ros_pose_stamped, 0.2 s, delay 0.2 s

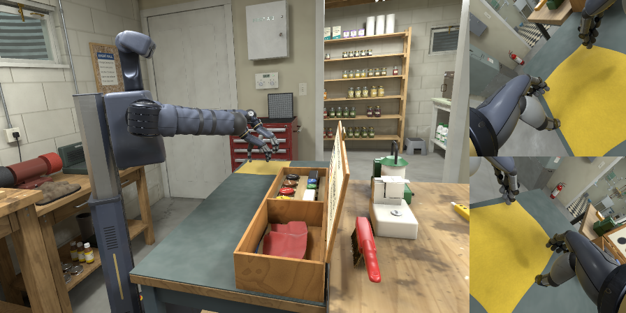R 592 103 49, 1 -1 -100, 92 -39 1, 68, tips 15 5 125, 21 88 126, 4 89 125, -12 89 122, -27 91 108. L 707 247 48, 0 -1 -100, -63 78 -1, 69, tips 15 -4 125, 21 -88 126, 4 -89 126, -13 -89 122, -27 -91 109. Base. Camera 40 -1208 432, 30 92 -25, 94 -33 -7
right_pose: {position: {x: 0.5922, y: 0.1026, z: 0.0493}, orientation: {x: 0.835, y: 0.550, z: 0.001, w: 0.007}}
right_gripper: {position: 0.0685}
right_thumb: {thumb_x: 0.0150, thumb_y: 0.0050, thumb_z: 0.1247}
right_index: {index_x: 0.0210, index_y: 0.0884, index_z: 0.1256}
right_middle: {middle_x: 0.0039, middle_y: 0.0886, middle_z: 0.1252}
right_ring: {ring_x: -0.0124, ring_y: 0.0894, ring_z: 0.1219}
right_little: {little_x: -0.0272, little_y: 0.0909, little_z: 0.1082}
left_pose: {position: {x: 0.7068, y: 0.2471, z: 0.0481}, orientation: {x: 0.332, y: -0.943, z: 0.005, w: 0.000}}
left_gripper: {position: 0.0691}
left_thumb: {thumb_x: 0.0147, thumb_y: -0.0044, thumb_z: 0.1247}
left_index: {index_x: 0.0210, index_y: -0.0884, index_z: 0.1256}
left_middle: {middle_x: 0.0041, middle_y: -0.0888, middle_z: 0.1256}
left_ring: {ring_x: -0.0126, ring_y: -0.0889, ring_z: 0.1218}
left_little: {little_x: -0.0273, little_y: -0.0907, little_z: 0.1087}
base: {forward: 0.0000, left: 0.0000, turn_left: 0.000}

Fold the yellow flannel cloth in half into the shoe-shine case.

right_pose: {position: {x: 0.5959, y: 0.1037, z: 0.0109}, orientation: {x: 0.836, y: 0.549, z: 0.001, w: 0.007}}
right_gripper: {position: 0.0683}
right_thumb: {thumb_x: 0.0150, thumb_y: 0.0051, thumb_z: 0.1248}
right_index: {index_x: 0.0210, index_y: 0.0886, index_z: 0.1256}
right_ring: {ring_x: -0.0124, ring_y: 0.0888, ring_z: 0.1218}
right_little: {little_x: -0.0271, little_y: 0.0910, little_z: 0.1082}
left_pose: {position: {x: 0.7116, y: 0.2471, z: 0.0101}, orientation: {x: 0.333, y: -0.943, z: 0.005, w: -0.002}}
left_gripper: {position: 0.0689}
left_thumb: {thumb_x: 0.0148, thumb_y: -0.0045, thumb_z: 0.1247}
left_index: {index_x: 0.0210, index_y: -0.0886, index_z: 0.1256}
left_middle: {middle_x: 0.0041, middle_y: -0.0888, middle_z: 0.1257}
left_ring: {ring_x: -0.0126, ring_y: -0.0891, ring_z: 0.1218}
left_little: {little_x: -0.0280, little_y: -0.0906, little_z: 0.1088}
